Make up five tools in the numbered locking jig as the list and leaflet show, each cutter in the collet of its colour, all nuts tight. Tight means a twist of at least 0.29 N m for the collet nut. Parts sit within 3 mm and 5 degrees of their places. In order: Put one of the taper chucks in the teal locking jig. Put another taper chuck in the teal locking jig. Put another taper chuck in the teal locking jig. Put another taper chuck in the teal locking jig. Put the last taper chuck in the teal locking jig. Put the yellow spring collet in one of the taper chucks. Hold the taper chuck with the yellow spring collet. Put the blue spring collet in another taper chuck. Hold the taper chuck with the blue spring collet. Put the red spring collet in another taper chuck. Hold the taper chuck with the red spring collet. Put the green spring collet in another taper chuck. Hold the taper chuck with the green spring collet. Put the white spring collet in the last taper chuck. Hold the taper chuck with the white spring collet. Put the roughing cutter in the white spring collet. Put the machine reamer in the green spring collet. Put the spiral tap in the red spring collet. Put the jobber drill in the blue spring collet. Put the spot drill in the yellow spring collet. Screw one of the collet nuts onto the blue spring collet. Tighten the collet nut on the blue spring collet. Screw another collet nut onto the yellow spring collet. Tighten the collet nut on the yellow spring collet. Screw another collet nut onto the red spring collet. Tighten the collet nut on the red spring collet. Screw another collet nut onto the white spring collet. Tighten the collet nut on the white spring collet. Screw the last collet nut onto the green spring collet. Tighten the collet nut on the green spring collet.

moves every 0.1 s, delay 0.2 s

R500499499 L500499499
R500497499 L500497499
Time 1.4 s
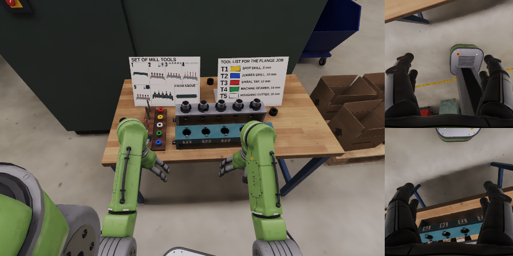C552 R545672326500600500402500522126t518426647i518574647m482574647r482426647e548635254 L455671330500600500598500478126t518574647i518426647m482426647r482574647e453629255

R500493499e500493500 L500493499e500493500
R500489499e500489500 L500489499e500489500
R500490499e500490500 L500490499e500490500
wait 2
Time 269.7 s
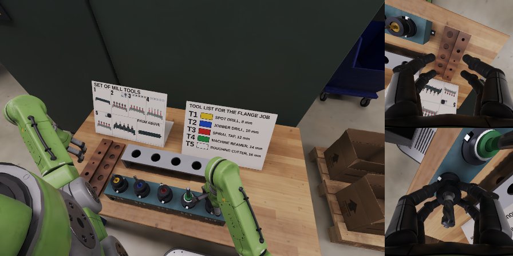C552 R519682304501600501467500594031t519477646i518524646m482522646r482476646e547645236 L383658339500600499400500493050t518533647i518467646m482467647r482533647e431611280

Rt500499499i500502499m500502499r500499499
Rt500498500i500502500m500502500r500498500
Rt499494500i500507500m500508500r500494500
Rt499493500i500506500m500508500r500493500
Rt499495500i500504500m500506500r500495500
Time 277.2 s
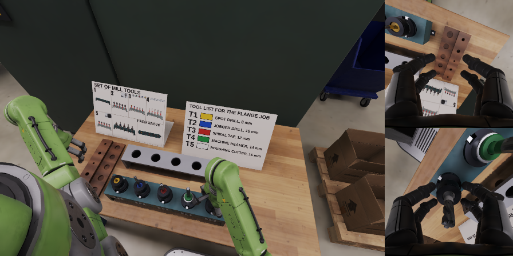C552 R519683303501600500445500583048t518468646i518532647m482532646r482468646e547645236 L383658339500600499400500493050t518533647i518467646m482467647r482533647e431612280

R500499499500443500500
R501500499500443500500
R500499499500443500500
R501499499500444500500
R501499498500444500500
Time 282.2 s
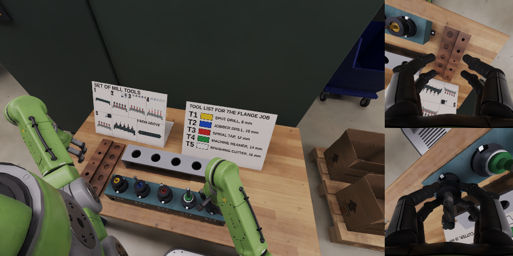C552 R519684304500600500438500579030t519477646i518523645m482523645r482477645e547645236 L383658339500600499400500493050t518533647i518467646m482467647r482533647e431612280

R501499498500540501500
R501499498500524500500
R501499498500511500500
hold
hold
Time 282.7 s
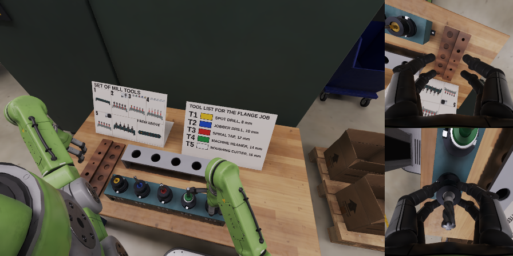C552 R519684303500600500498500600028t519477646i518522645m482523645r482478645e547646236 L383658339500600499400500493050t518533647i518467646m482467647r482533647e431612280

Rt500509497i500487496m500487496r500513496
Rt500499500i500499500m500499500r500500501
Ri500501500m500501500r500499500
Rt500498500i500501500m500501500r500499500
R501500499t500498500i500501500m500501500r500499500
R501500499t500497500i500501500m500501500r500498500
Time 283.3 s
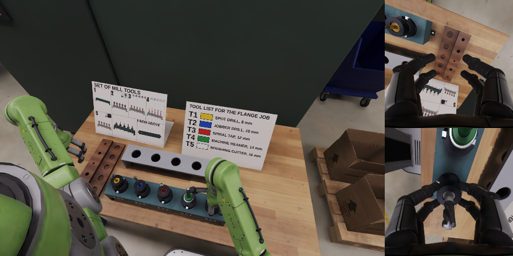C552 R519683303500600500500500600033t519476646i518524646m482525646r482475646e547646236 L383658339500600499400500493050t518533647i518467646m482467647r482533647e431612280

Rt500493500i500507500m500506500r500493500
Ri500509500m500508500r500491500
Ri500509500m500506500r500494500
R501498499i500503500
R500492499t499499501
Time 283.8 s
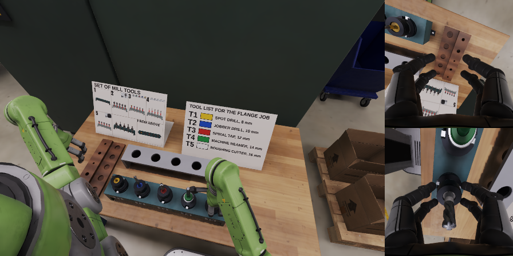C552 R519684303500600500501500600047t519469646i518532646m482532646r482468646e547646236 L383658339500600499400500493050t518533647i518467646m482467647r482533647e431612280

R500484499i500499501e499490502
R501474499e499480503
R501466498e499471503
R501461498e500463501
R501458499e500458501
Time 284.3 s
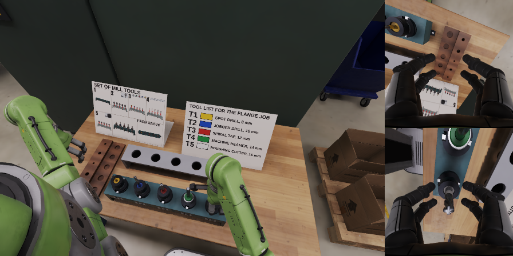C552 R519676303500600500501500600050t518467647i518533647m482533646r482467646e547642237 L383658339500600499400500493050t518533647i518467646m482467647r482533647e431612280

R501463500e500463501
R500473500e499474502
R500485500e499486501
hold
hold
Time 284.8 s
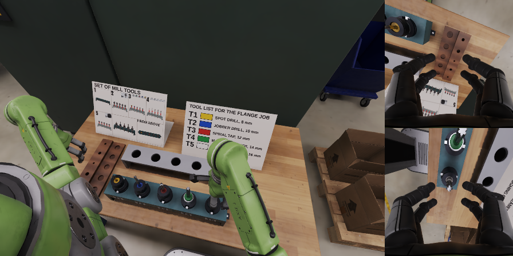C552 R519659303500600500501500600050t518467647i518533647m482533646r482467646e547625237 L383658339500600499400500492050t518533647i518467646m482467647r482533647e430612281

R501499499
hold
B503501500
B510504500
B520509500
B530513500
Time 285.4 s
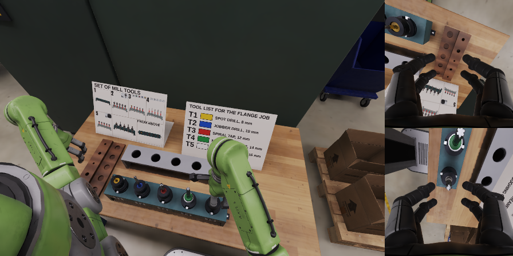C552 R519659304500600500501500600050t518467647i518533647m482533646r482467646e547624237 L383658339500600500400500492050t518533647i518467646m482467647r482533647e430612281

B538516500
B545519500
B551522501
B556524501
B558525500
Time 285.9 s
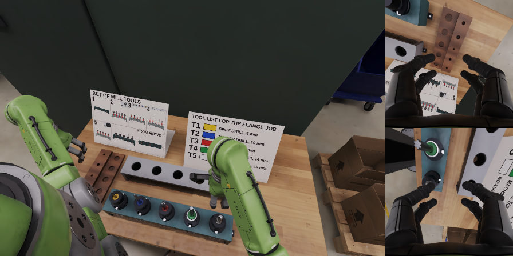C552 R519659304500600500501500600050t518467647i518533647m482533646r482467646e547624235 L383658339500600500400500493050t518533647i518467646m482467647r482533647e431612278

B559525500
B558525500
B556524501
B552522500
B546520500
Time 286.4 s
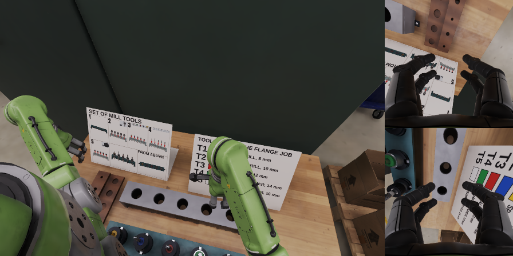C552 R519659303500600500501500600050t518467647i518533647m482533646r482467646e547624234 L383659339500600499400500492050t518533647i518467646m482467647r482533647e431612277

B539517500
B531513500
B522509500
B511505500
hold
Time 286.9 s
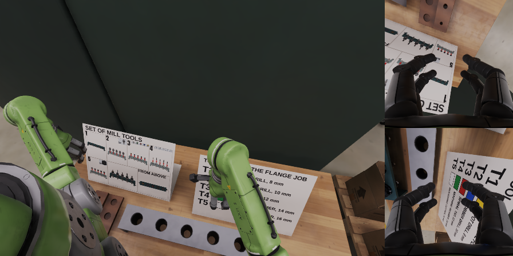C552 R519659302500600500501500600050t518467647i518533647m482533646r482467646e548624233 L384659338500600499400500493050t518533647i518467646m482467647r482533647e431612277

hold
R503489502500494500500t500497500i500503500m500503501r500497501 B500500500
R505481513500486500500
R509476530500477500500
R512477543500471500500m500501500r500499500
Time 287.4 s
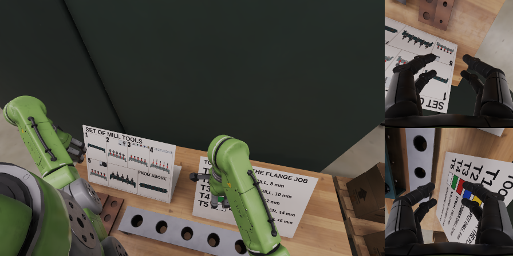C552 R519656305500600500496500600053t518466647i518534647m482535647r482466647e546623238 L383658339500600500400500492050t518533647i518467646m482467647r482533647e430612281

R514481551500468500500
R513489554501467500500
R512497555501467501500
R510503554501467501500
R508511552502467500500
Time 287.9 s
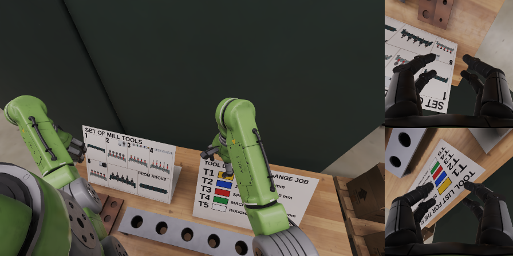C552 R525648328500600499446501584056t518464647i518536647m482536647r482464647e543610254 L383659339500600499400500493050t518533647i518467646m482467647r482533647e431612280

R506519549502467500500
R505530542502467500500e499503532
R504538533502467501500
R503548522502467501500
R503554513502467501500
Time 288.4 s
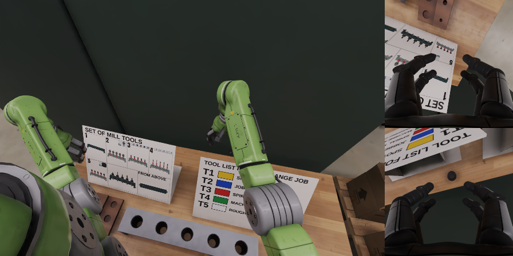C552 R529657352501600498408501540056t518464647i518536647m482536647r482464647e541608277 L383658339500600500400500493050t518533647i518467646m482467647r482533647e431612280

R502558505502467500500
R501559501502467500500
R499559499502467501500
R499556499502468501500
R500543499502473501500
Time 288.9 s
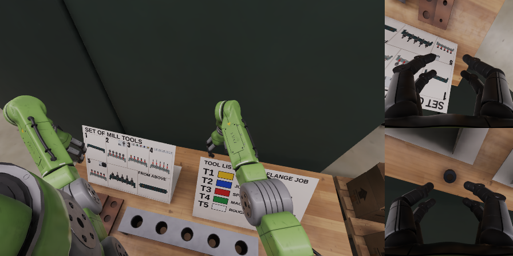C552 R530685358501600499401500483056t518464647i518536647m482536647r482464647e541615283 L383658338500600500400500492050t518533647i518467646m482467647r482533647e431612280

R500530498501480500500
R500516497501489500500
hold
hold
hold
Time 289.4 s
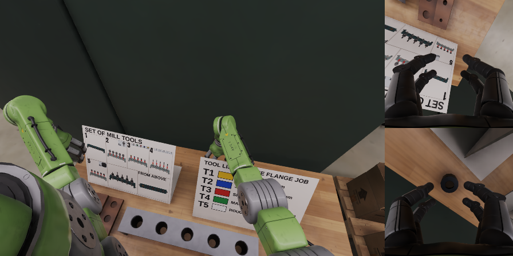C552 R530701358500600500414500449056t518464647i518536647m482536647r482464647e541619284 L383658338500600499400500493050t518533647i518467646m482467647r482533647e431612279

hold
hold
R500501500
R500502500
hold
hold
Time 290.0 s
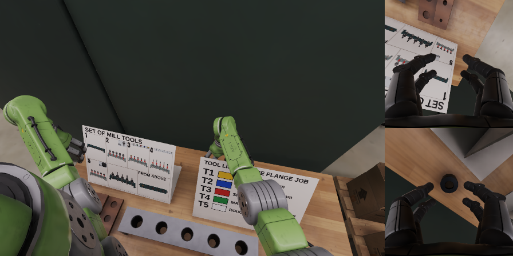C552 R529702358500600500414500450056t518464647i518536647m482536647r482464647e541620284 L383658339500600499400500493050t518533647i518467646m482467647r482533647e431612280

hold
R501507498t500501500i500499500m500499500r500501500
R501516498t500505499i500493499m500493499r500507499
R501525498t500502500i500498500m500498500r500502500e499499509
R500527499t500504499i500494499m500494499r500506499
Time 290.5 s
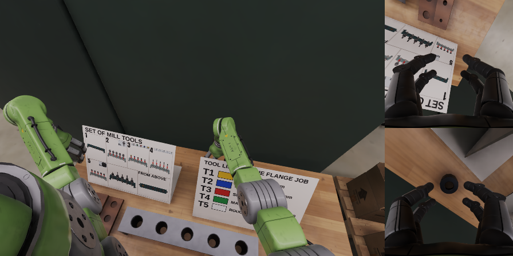C552 R529704358500600500414500449055t518465647i518536647m482536647r482464647e541620285 L383658339500600500400500493050t518533647i518467646m482467647r482533647e431612280

R500525499t500499500i500501500m500501500r500499500
R500519499t500502500i500498500m500498500r500502500
R501510499t500507500i500493500m500493500r500507500
Rt500511500i500489500m500489500r500511500
Rt500511500i500488500m500488500r500512500
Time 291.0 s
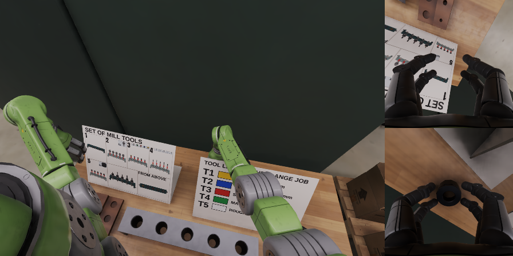C552 R529716358500600500414500449047t518469646i518531646m482531646r482469646e540620289 L383658338500600499400500493050t518533647i518467646m482467647r482533647e431612279

R501499498t500502499i500496499m500496499r500504499
Rt500509496i500485494m500484494r500515494
Rt500518492i500472488m500472488r500527488
R501497499t500522491i500469486m500468486r500532486
R501489499m500469486r500531486
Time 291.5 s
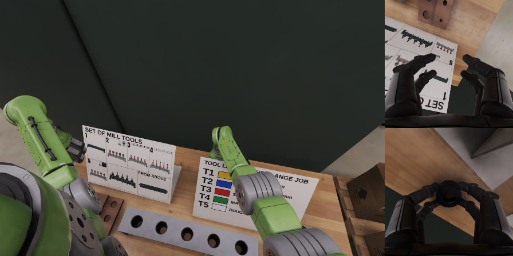C552 R529717358500600500414500450033t518476646i518524646m482524646r482476646e540620289 L383658338500600500400500492050t518533647i518467646m482467647r482533647e431612280

R500479499
R500466499
R501456498
R501448498
R501446498
